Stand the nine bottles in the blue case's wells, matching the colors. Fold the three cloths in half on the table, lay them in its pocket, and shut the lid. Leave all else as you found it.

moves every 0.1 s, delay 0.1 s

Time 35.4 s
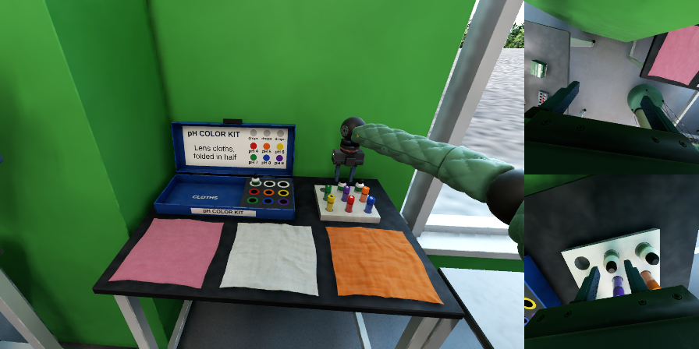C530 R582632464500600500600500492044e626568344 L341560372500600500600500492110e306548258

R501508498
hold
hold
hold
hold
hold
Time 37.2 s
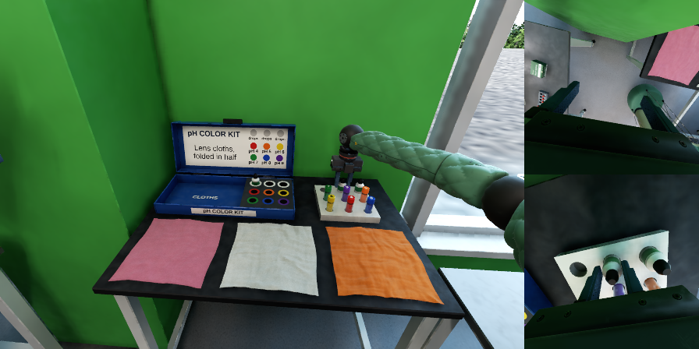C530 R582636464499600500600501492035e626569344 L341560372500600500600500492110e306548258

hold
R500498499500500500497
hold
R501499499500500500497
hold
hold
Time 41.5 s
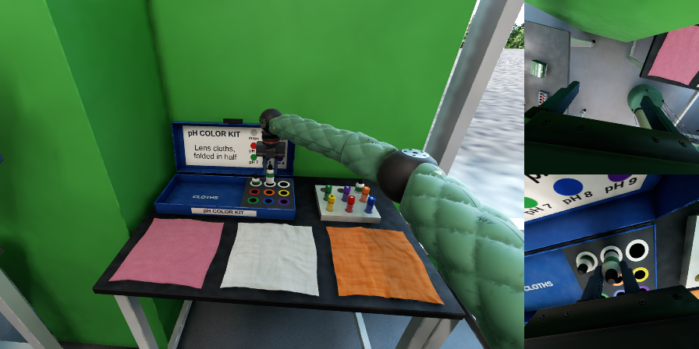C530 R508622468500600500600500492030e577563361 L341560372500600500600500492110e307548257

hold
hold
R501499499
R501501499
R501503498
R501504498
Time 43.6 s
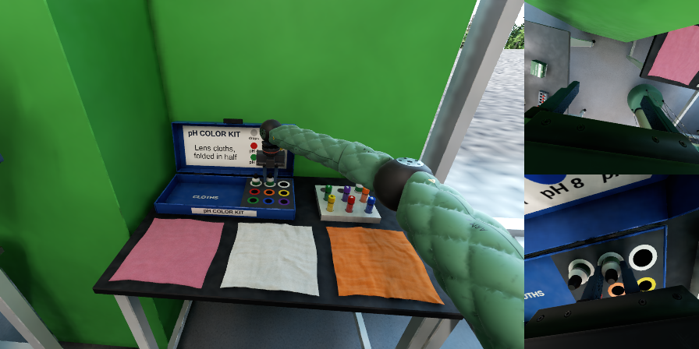C530 R508633469500600500600500492030e576568360 L341560372500600500600500492110e307548258

R501502498
R501498498
hold
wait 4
R501498499500500500514
hold
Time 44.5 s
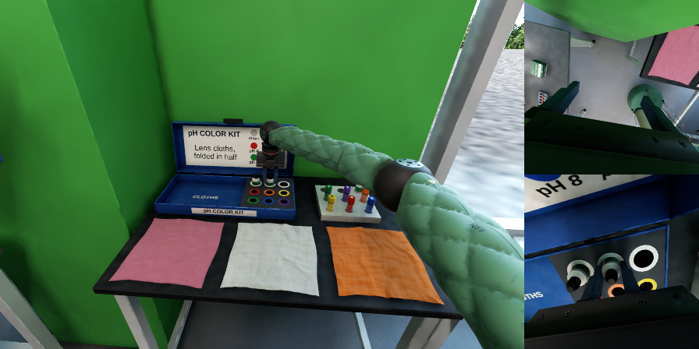C530 R509633469500600500600500492033e576569360 L341560372500600500600500492110e307548258

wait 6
R501498498
hold
hold
R501486498
R501473498
R504461498
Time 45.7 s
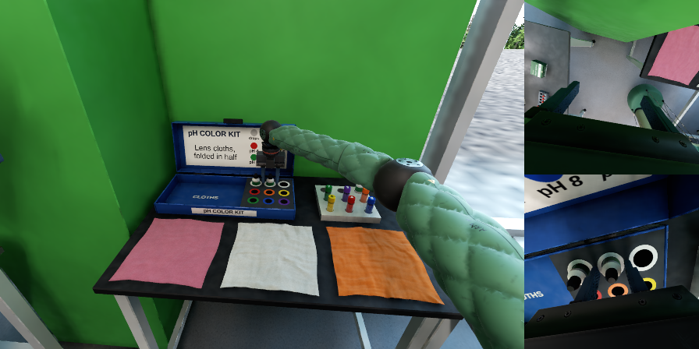C530 R509630468500600500600500492044e577566360 L341560372500600500600500492110e307548257

R510456498
R525466497
R539482496
R549493497
R551497496
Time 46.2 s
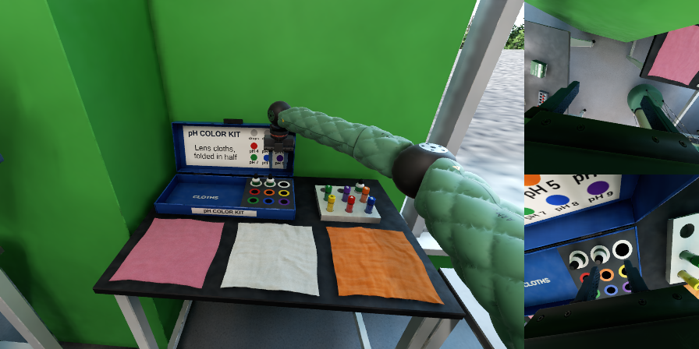C530 R521614468500600500600500492044e591559359 L342560372500600500600500492110e307548258

R550499495
R551498496
R550498496
R549499495
R550499495
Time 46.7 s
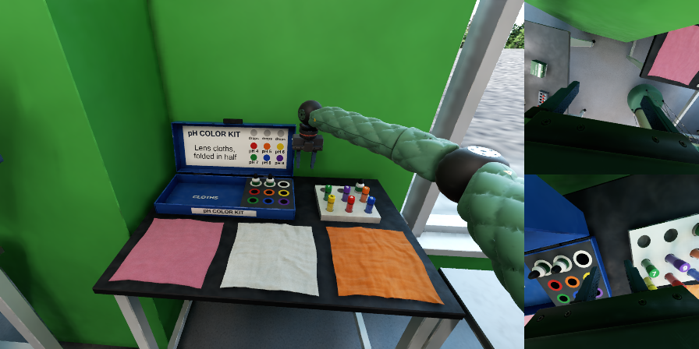C530 R548614466500600500600500492044e610559352 L341560372500600500600500492110e306548258

R549499496
R551498496
R549498496
R550498496
R551499495
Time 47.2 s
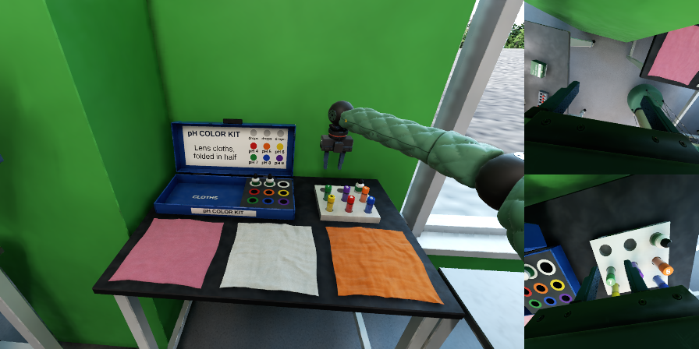C530 R574614464500600500600500492044e625559345 L341560372500600500600500492110e306548258

R550500496
R548504496
R537517496
R525532497
R512537498
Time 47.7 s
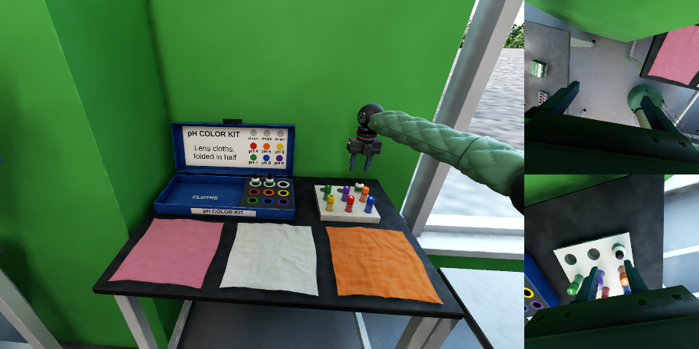C530 R598620463500600500600500492044e633563340 L341560372500600500600500492110e306548258

R504534499
R500526499
R500518499
R501508498
hold
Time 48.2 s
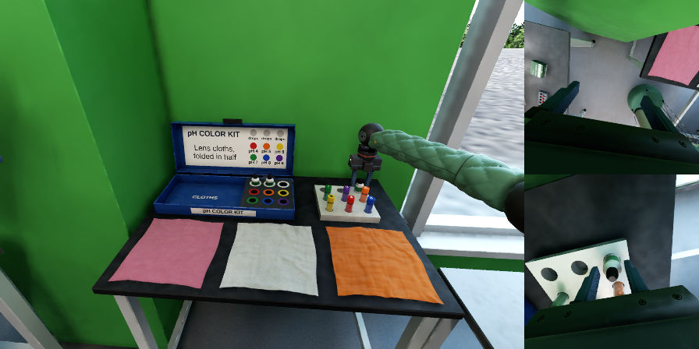C530 R599635463500600500600500492044e633569340 L341560372500600500600500492110e306548258

hold
R500499499
R500499499
hold
hold
R500499499
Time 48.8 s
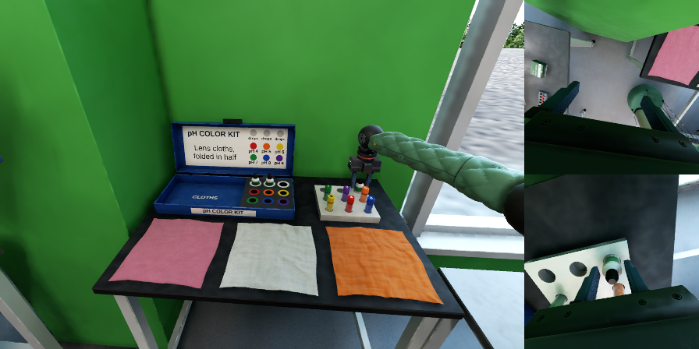C530 R599635463500600500600500492044e633569340 L341560372500600500600500492110e306548258

hold
hold
hold
R501498499500500500497
hold
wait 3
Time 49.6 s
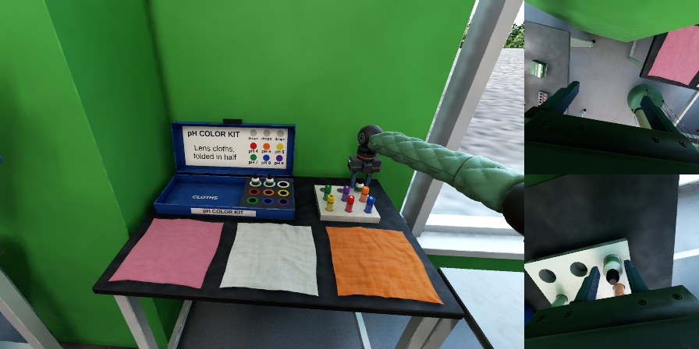C530 R599635463500600500600500492041e633569340 L341560372500600500600500492110e306548258

R501499498501500500497
hold
R501499499500500501497
hold
R500498499500500500497
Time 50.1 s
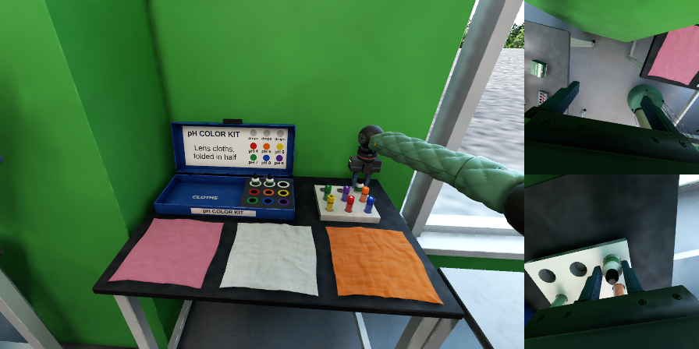C530 R599636463499600500600501492035e633570340 L341560372500600500600500492110e306548258

hold
R501498499500500500497
hold
R501499498500500500497
hold
hold
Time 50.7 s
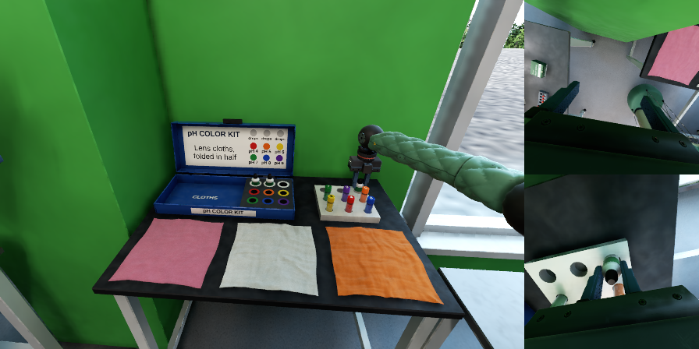C530 R599635463500600500600500492030e633569340 L341560372500600500600500492110e306548258

R500499499
hold
hold
hold
R501488499
R501475499
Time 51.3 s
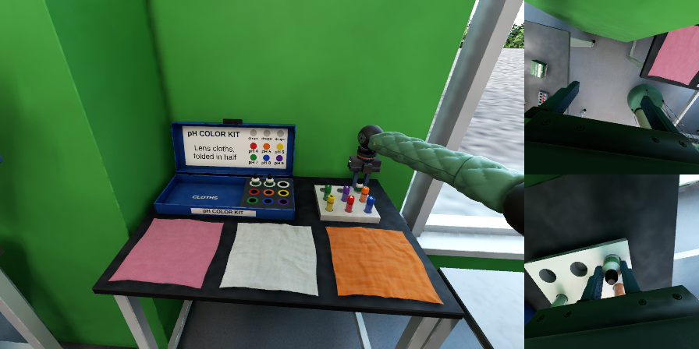C530 R599634463500600500600500492030e633569340 L341560372500600500600500492110e306548258

R500461498
R496455498
R483459500
R468470501
R459484502
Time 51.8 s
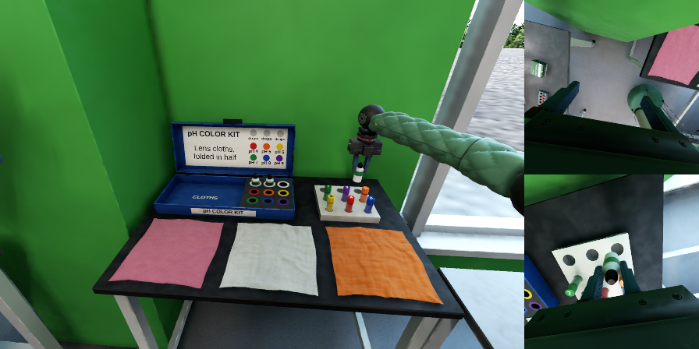C530 R592614463500600500600500492030e631560342 L341560372500600500600500492110e306548258

R454494502
R452499502
R453499501
R452498501
R453498501
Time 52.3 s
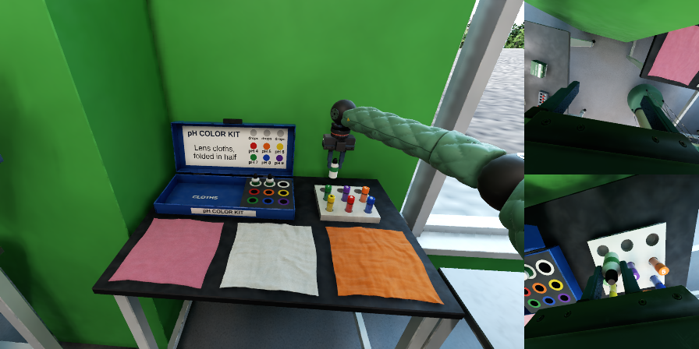C530 R566613465500600500600500492030e619559349 L341560372500600500600500492110e306548258

R452498502
R452498502
R452498501
R452498501
R452499501
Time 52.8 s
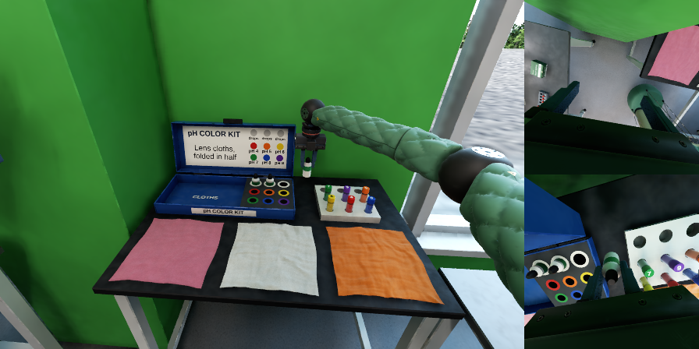C530 R539613467500600500600500492030e602559355 L341560372500600500600500492110e306548258

R455500501
R464508501
R476516500
R489519500
R497515499
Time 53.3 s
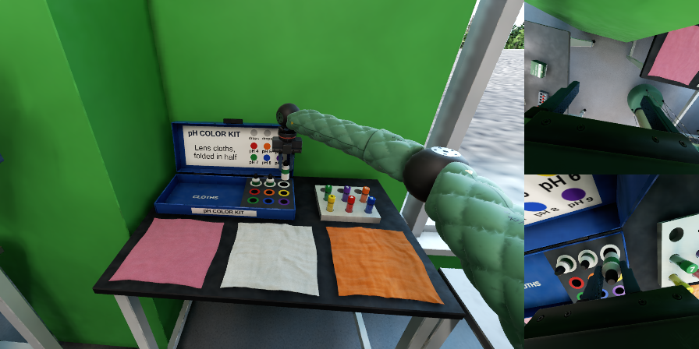C530 R523620468500600500600500492030e589562359 L341560372500600500600500492110e307548258

R502508498
hold
hold
R500498499
hold
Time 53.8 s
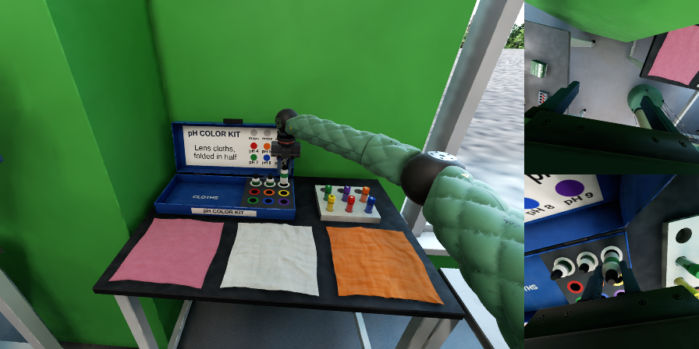C530 R522622468500600500600500492030e589564359 L341560372500600500600500492110e306548258

R501501499
R501503498
R501504498
R501503499
R501504499
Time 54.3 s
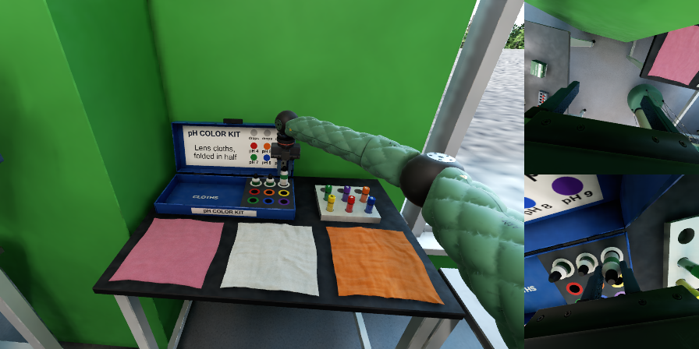C530 R522624468500600500600500492030e589565359 L341560372500600500600500492110e306548258

R501504498
R501504498
R501504499
R500504499
R500504498
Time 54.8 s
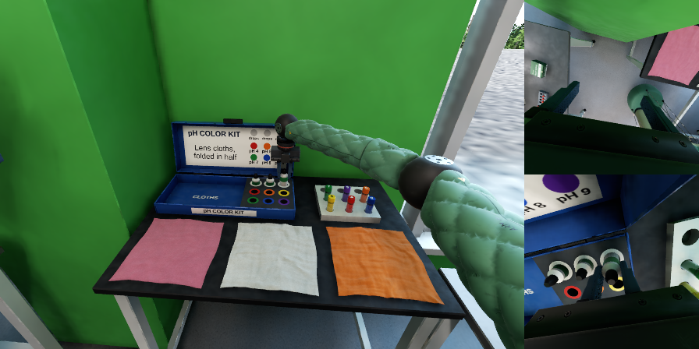C530 R522627468500600500600500492030e589566359 L341560372500600500600500492110e306548258

R501504498
R502504499
R501503499
R500503499
R501504498
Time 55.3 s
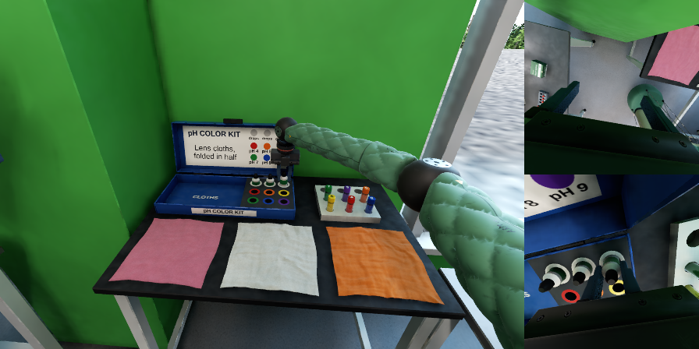C530 R522630468500600500600500492030e588568359 L341560372500600500600500492110e306548258

R501504498
R501504499
R501504499
R501503498
R500502498
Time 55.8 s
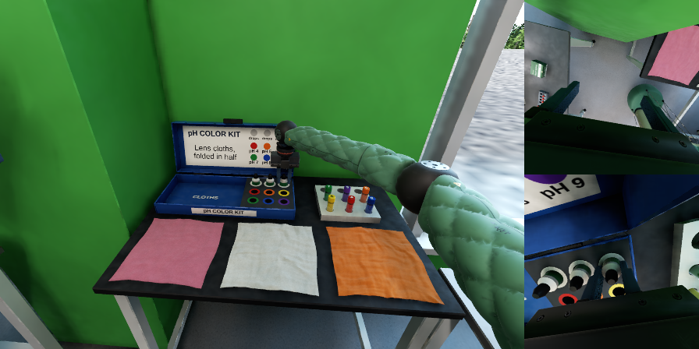C530 R522633468500600500600500492030e588569358 L341560372500600500600500492110e306548258

hold
R501498498
hold
R501498499
hold
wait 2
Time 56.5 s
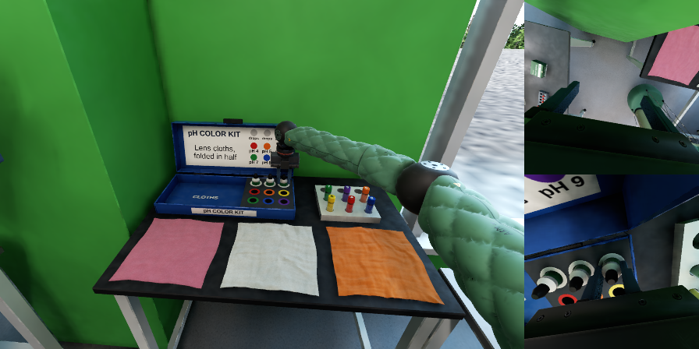C530 R522633468500600500600500492030e588569358 L341560372500600500600500492110e306548258

R501498499500500500510
hold
hold
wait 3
R501487498
R501475498
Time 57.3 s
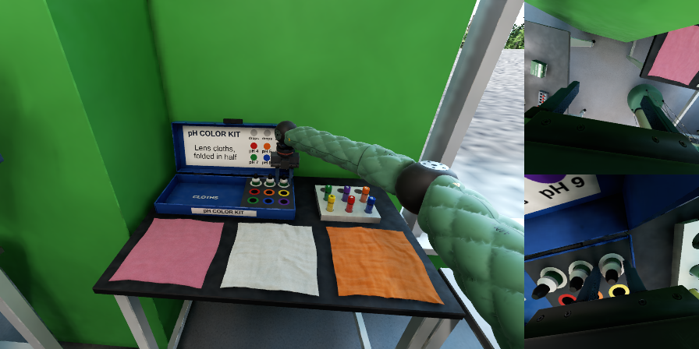C530 R522633468500600500600500492040e588568358 L341560372500600500600500492110e306548258

R503462497
R507457495
R519465487
R532481479
R541492475
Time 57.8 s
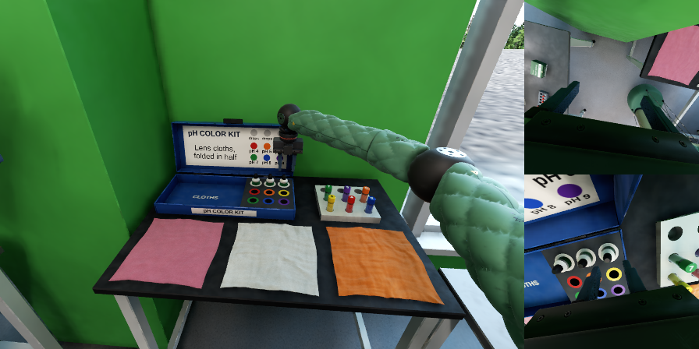C530 R528616464500600500600500492040e601560356 L341560372500600500600500492110e307548258

R541497474
R541499474500500500500
R541499473
R540499473
R542499473
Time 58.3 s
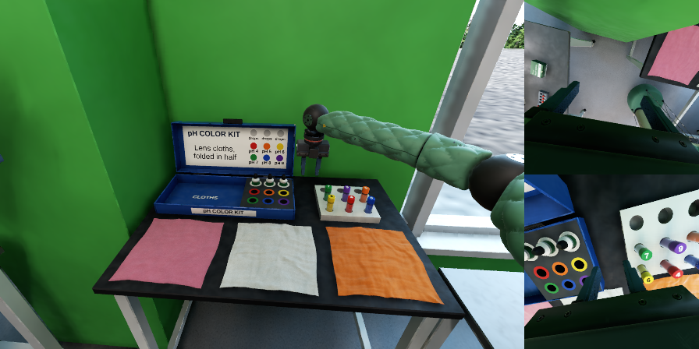C530 R549614450500600501600500492040e626561345 L341560372500600500600500492110e306548258

R542499473
R542500474
R542500474
R539502475
R533513478
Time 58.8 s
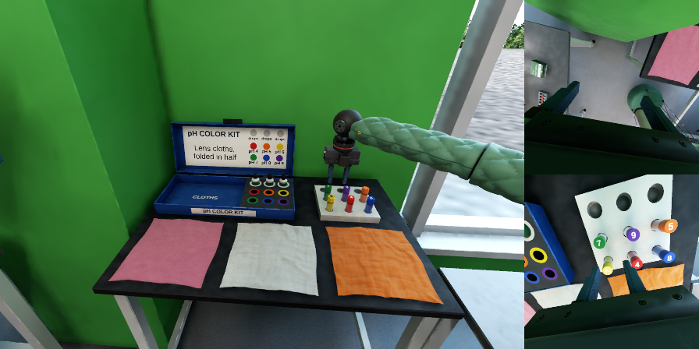C530 R571615437500600501600500492040e647562331 L341560372500600500600500492110e306548258

R524526484
R513533491
R504532497
R500526500
R500517499
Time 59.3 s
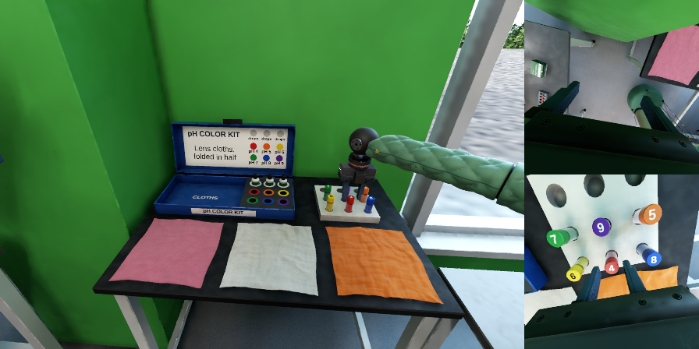C530 R579630431500600500600500492040e651569326 L341560372500600500600500492110e306548258

R501507498
hold
hold
hold
R500499500500500500497
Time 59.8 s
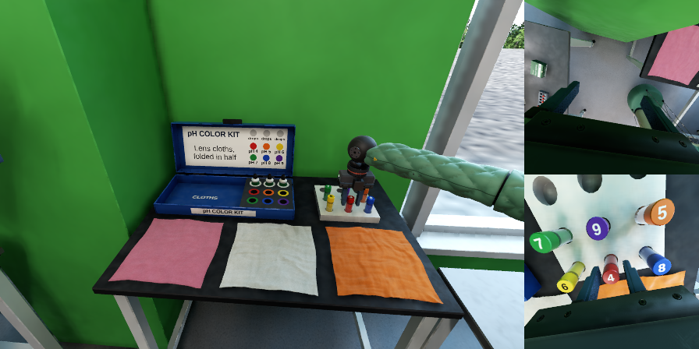C530 R580633431500600500600500492040e651570326 L341560372500600500600500492110e306548258

R500499500500500500497
hold
R501499498500500500497
hold
R501498499500500500497
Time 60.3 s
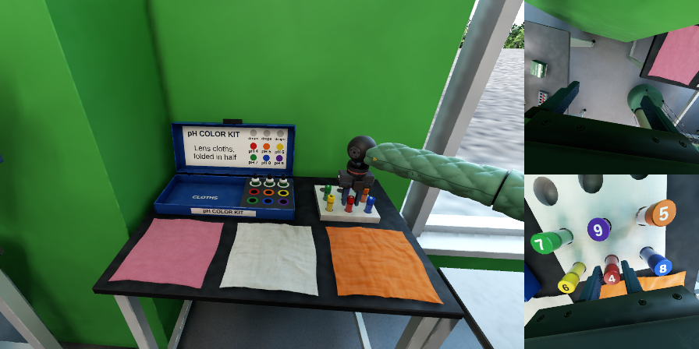C530 R580634431500600500600500492034e651570326 L341560372500600500600500492110e306548258

hold
R500499499501500501497
hold
R501499499500500500497
hold
